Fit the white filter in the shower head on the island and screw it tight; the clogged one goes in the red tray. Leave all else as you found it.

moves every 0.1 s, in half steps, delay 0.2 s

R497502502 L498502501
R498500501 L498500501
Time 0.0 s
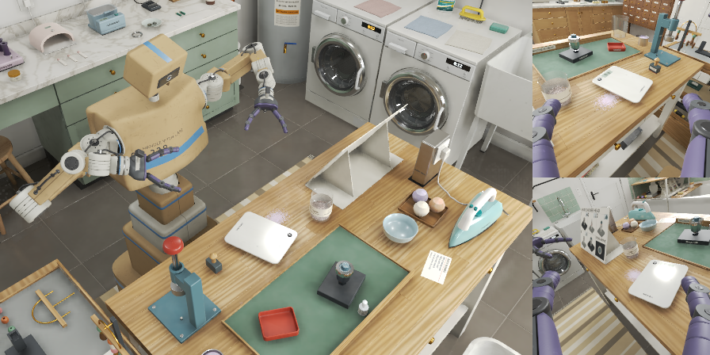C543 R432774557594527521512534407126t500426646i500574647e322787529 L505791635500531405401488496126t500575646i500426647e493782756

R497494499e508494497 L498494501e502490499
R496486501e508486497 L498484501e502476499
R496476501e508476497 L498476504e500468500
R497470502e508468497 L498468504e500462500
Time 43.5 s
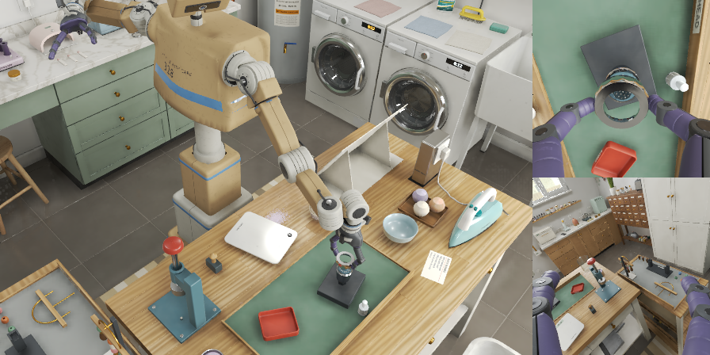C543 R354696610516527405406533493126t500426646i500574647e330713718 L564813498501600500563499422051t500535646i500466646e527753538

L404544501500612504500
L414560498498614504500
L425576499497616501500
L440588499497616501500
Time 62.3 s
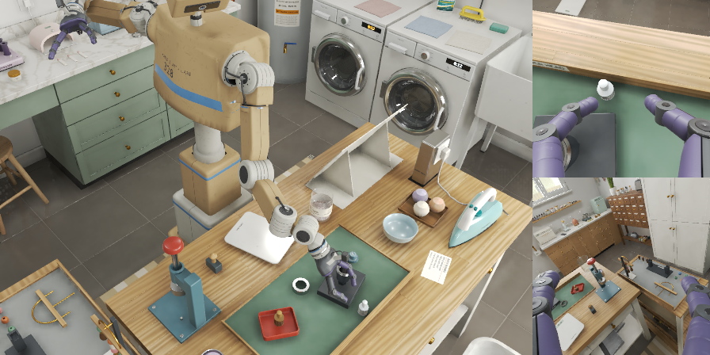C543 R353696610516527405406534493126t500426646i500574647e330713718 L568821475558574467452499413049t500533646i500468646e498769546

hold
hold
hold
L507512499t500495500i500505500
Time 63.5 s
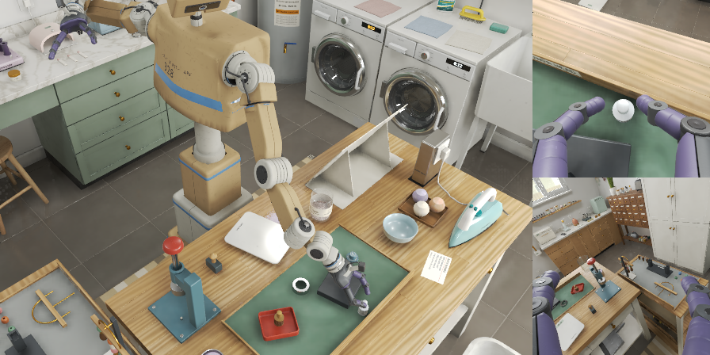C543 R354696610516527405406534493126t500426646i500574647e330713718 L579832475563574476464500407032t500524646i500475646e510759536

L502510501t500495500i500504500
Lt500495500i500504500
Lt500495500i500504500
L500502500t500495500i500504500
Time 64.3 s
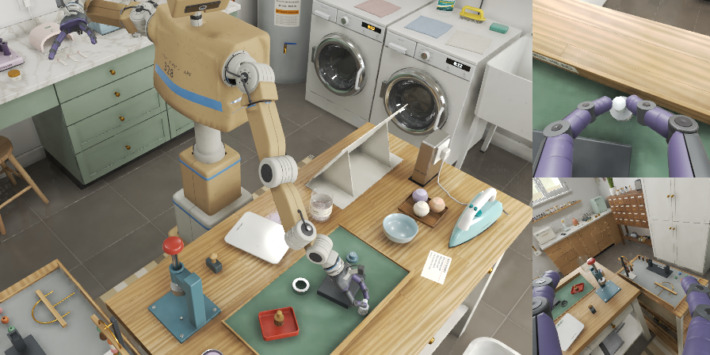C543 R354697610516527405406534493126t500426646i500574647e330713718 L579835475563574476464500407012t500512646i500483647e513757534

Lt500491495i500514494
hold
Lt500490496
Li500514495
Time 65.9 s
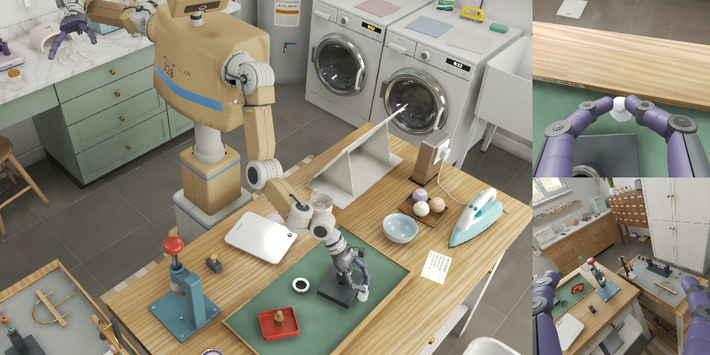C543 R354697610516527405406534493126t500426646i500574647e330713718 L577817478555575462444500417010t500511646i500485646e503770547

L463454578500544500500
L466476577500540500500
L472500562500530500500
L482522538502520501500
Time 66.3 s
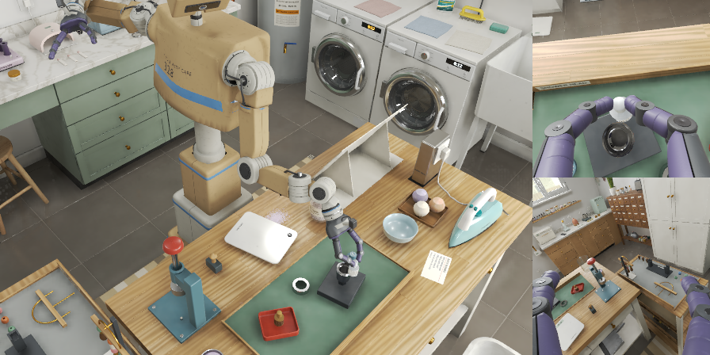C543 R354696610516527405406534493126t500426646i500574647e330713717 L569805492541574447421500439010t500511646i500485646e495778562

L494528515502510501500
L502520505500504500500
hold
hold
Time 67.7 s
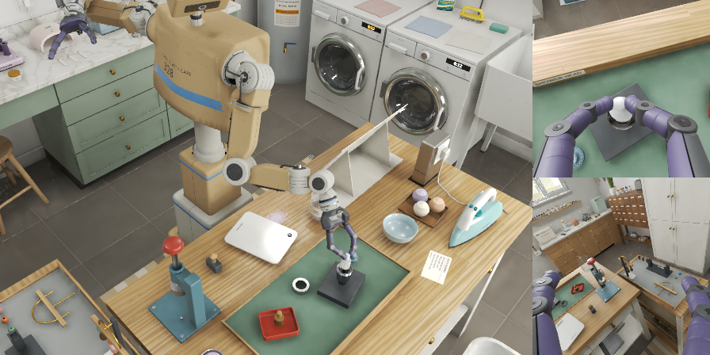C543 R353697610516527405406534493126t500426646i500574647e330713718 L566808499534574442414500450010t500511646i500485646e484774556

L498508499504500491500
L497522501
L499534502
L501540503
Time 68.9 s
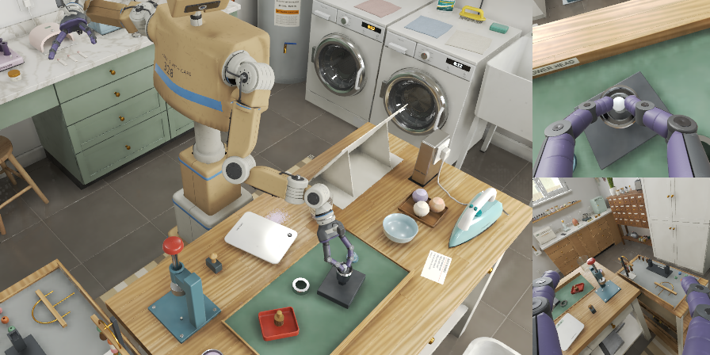C543 R353697610516527405406534493126t500426646i500574647e330713718 L565822498537574443414504450010t500511646i500485646e483776560

hold
L501496503t500493497i500511496
L501486503t500497499i500504499
L501472503t500501500i500499500
L503462503500498500500t500503500i500497500
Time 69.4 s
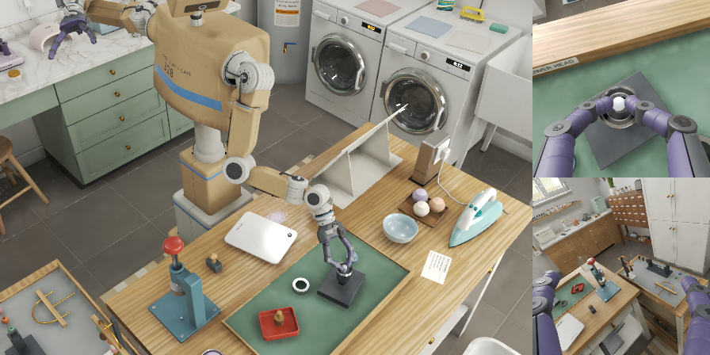C543 R353697610516527405406534493126t500426646i500574647e330713718 L565822498537574443414504450010t500511646i500485646e483776560

L507464514499496502500t500505500i500495500
L512478529499492502500t500519500i500484500
L518504551497488501500t500523500i500480500
L521530569497484501500i500485500e483496499
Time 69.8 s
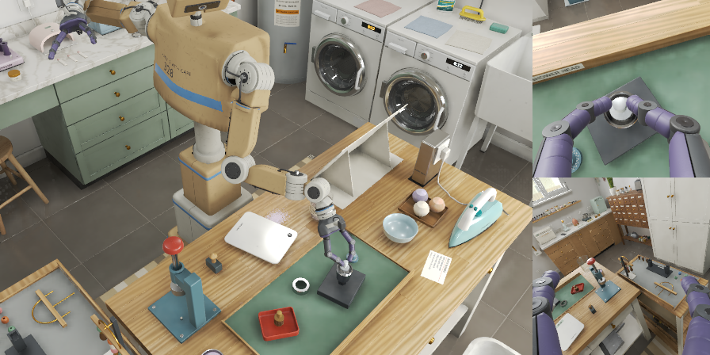C543 R353697610516527405406534493126t500426646i500574647e330713718 L565815499537574444414504449016t500514646i500482646e482776560

L524548582496480500500e487496501
L525556584496480500500
L524558586497480501500e501510522
L524554582497482501500e509520550
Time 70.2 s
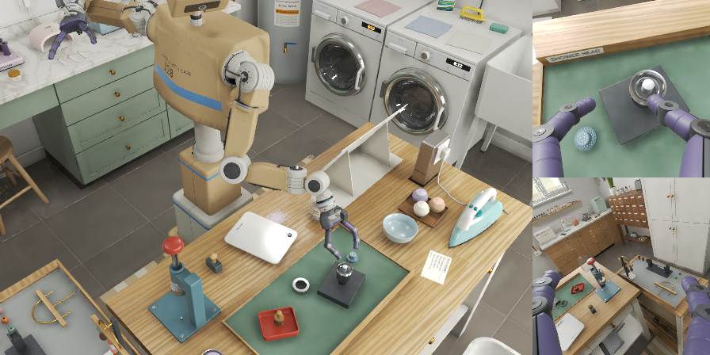C543 R353697610516527405406534493126t500426646i500574647e330713718 L569819512543573446420502440056t500537646i500464647e480775560

L521540568497484501500e510522559
L517526548497488501500e507516551
L509514525
hold
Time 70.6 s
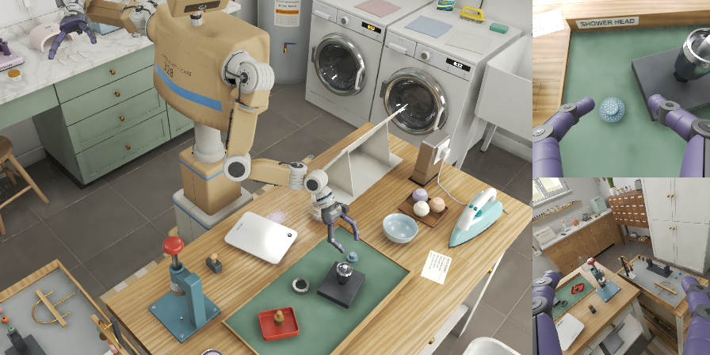C543 R353697610516527405406534493126t500426646i500574647e330713718 L574829529549572451430500429057t500537646i500464646e481779570

L502504501
hold
hold
hold
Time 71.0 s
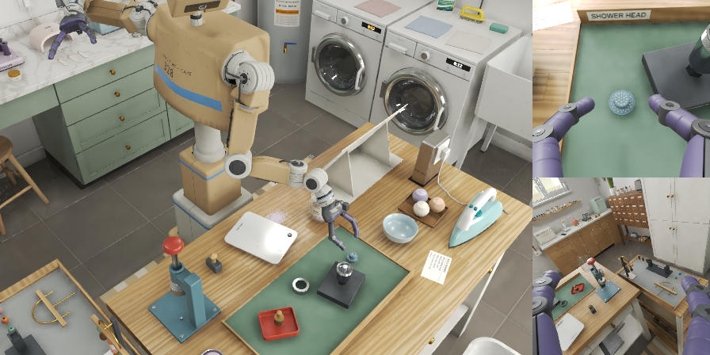C543 R353697610516527405406534493126t500426646i500574647e330713717 L575830531550572452431500428057t500537646i500464646e482779572

hold
L504504500
hold
hold
L502502501
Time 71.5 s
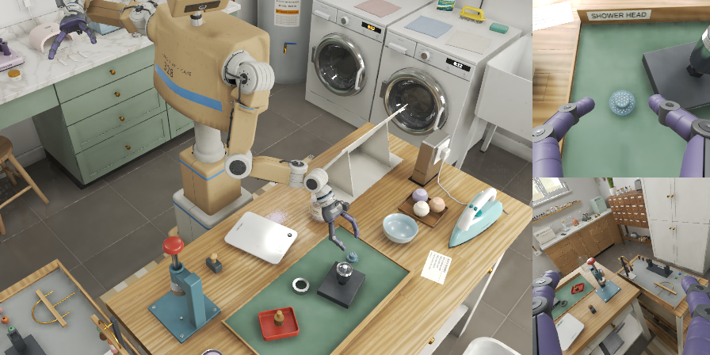C543 R353697610516527405406534493126t500426646i500574647e330713717 L575830531550572452431500428057t500537646i500464646e482779572

hold
L503508497t500495500i500505500
L509518495e508502508
L515530489t500495500i500505500e516506518
L519540486t500495500i500505500e523508516
L516544487t500495500i500505500
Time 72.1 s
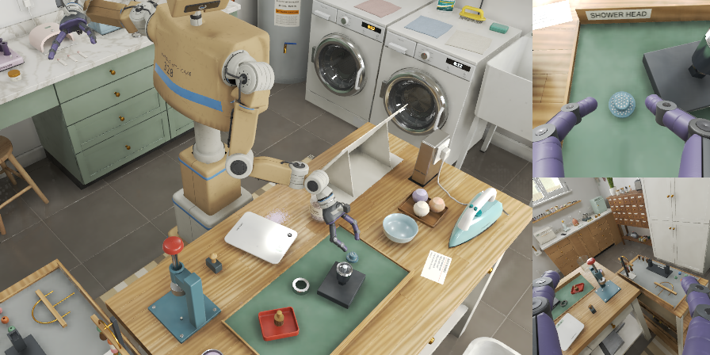C543 R353697610516527405406534493126t500426646i500574647e330713717 L576832530550572452431500428049t500533646i500467647e483780572

L512544492t500495500i500505500
L503536497t500495500i500505500
L502526501t500495500i500505500
L502516501t500495500i500505500
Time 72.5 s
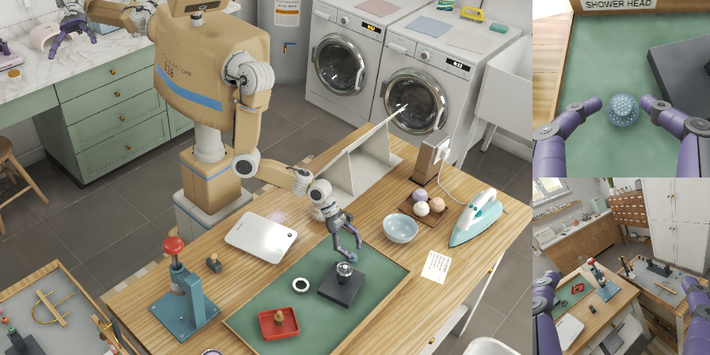C543 R353697610516527405406534493126t500426646i500574647e330713717 L579840528550572452431500428038t500527646i500472647e488781574

L502512501t500495500i500505500
L502510501t500495500i500505500
Lt500495500i500505500
Lt500495500i500505500
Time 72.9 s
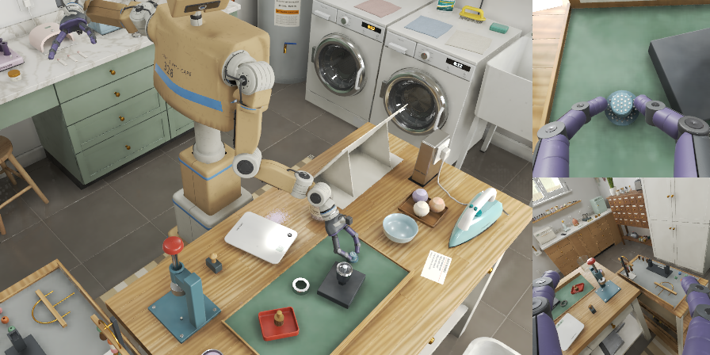C543 R353697610516527405406534493126t500426646i500574647e330713717 L579843528550572452431500428025t500520646i500479647e489781575

L502502501t500501500i500502500
Lt500496498i500507497
Lt500491497i500513495
Lt500487495i500517493
hold
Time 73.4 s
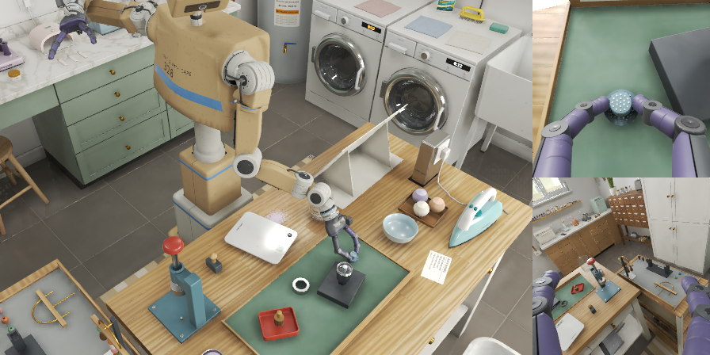C543 R353697610516527405406534493126t500426646i500574647e330713717 L579843528550572452431500428020t500519646i500482646e489781575

Li500517494
L502490501
L502468501502502501500
L499442493504508502500
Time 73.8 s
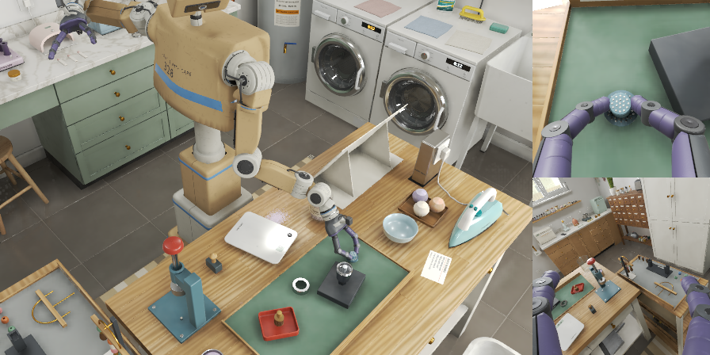C543 R353697610516527405406534493126t500426646i500574647e330713717 L579843528550572452431500428018t500517645i500482646e489781575

L496418483503512503500
L490406467504516506500
L482410451504518506500
L474420433505520504500
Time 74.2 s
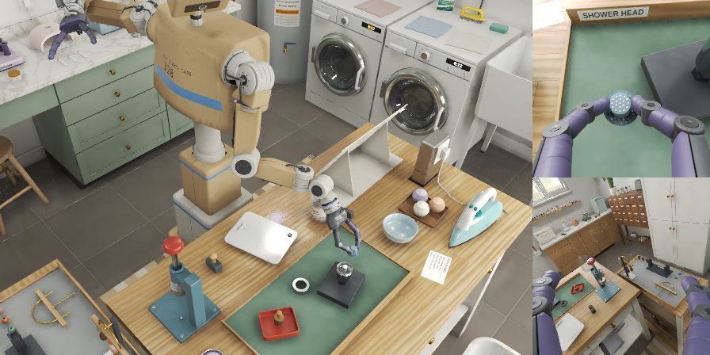C543 R353697610516527405406534493126t500426646i500574647e330713717 L578832526547573451427500431018t500517645i500482646e487781574

L469436420505518504500
L467454412505518504500
L465476414505516504500
L472498432503514503500
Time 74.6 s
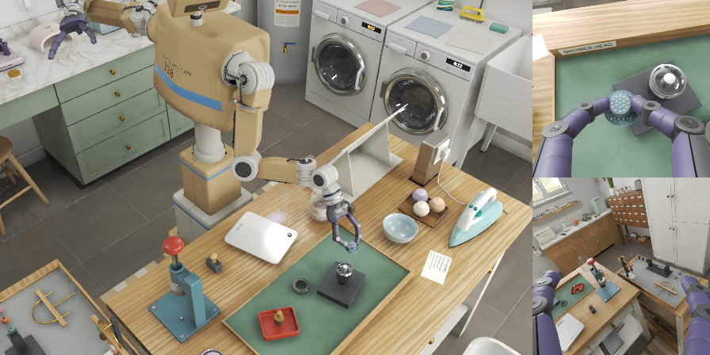C543 R353697610516527405406534493126t500426646i500574647e330713717 L571813511537577448418500442018t500517645i500482646e490780568

L483518458503510503500
L494524482
hold
hold
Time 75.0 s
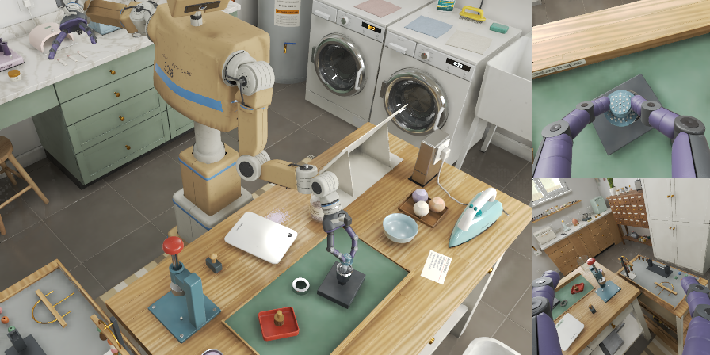C543 R353697610516527405406534493126t500426646i500574647e330713717 L566814499531579447414500449018t500517645i500482646e495780569

hold
L500502500
hold
L502508496503502499500
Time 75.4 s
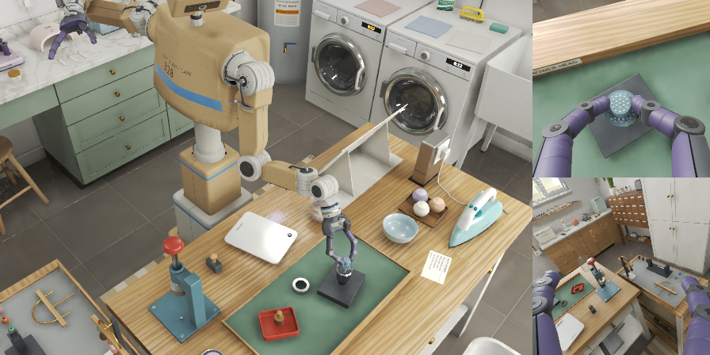C543 R353697610516527405406534493126t500426646i500574647e330713717 L566815499531579447414500449018t500517645i500482646e495780569

L500514496504500500500
L501518498504500500500
L500518500
L503516499
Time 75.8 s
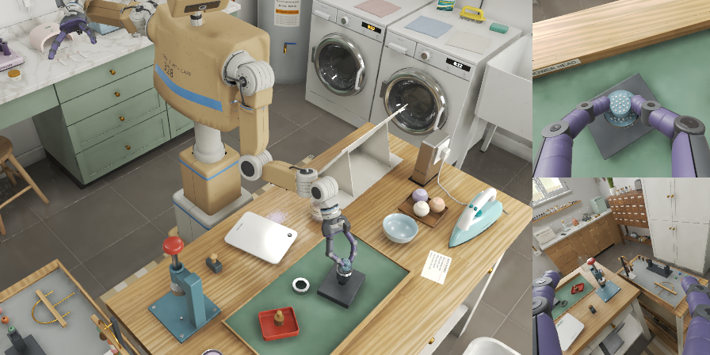C543 R353697610516527405406534493126t500426646i500574647e330713717 L566816498531580448414501450018t500517645i500482646e496781571

L503514497
L505510498
L503512499
L502514501
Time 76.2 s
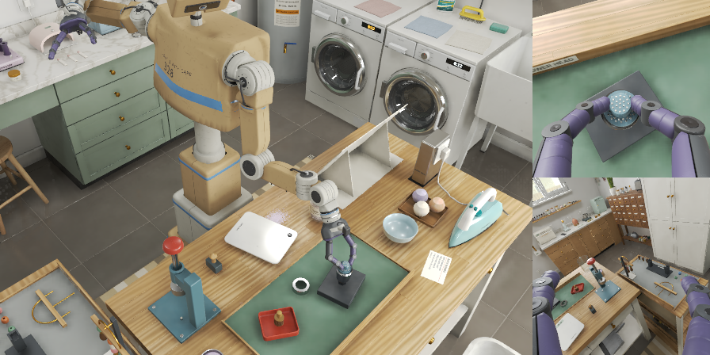C543 R353697610516527405406534493126t500426646i500574647e330713717 L566819497531580449414502450018t500517645i500482646e498781571

L501510503
L498508504
L498506504
hold
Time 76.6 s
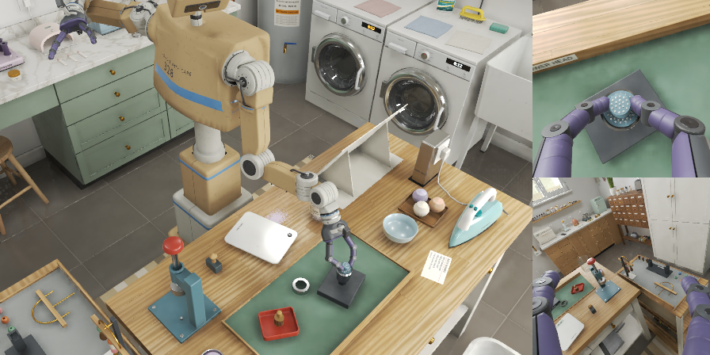C543 R353697610516527405406534493126t500426646i500574647e330713717 L566820498531580449413502450018t500516645i500482646e497781572

hold
L502504501
hold
Lt500492497i500514495
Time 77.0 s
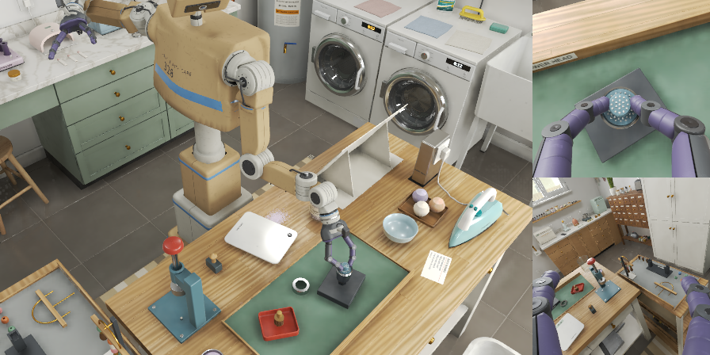C543 R353697610516527405406534493126t500426646i500574647e330713717 L566821498531580449414502450018t500516645i500482646e497781572

Lt500497499i500505498
Lt500501500i500499500
L502502501t500503500i500497500
L502496501t500505500i500495500
L502476501501498503500t500518500i500483500
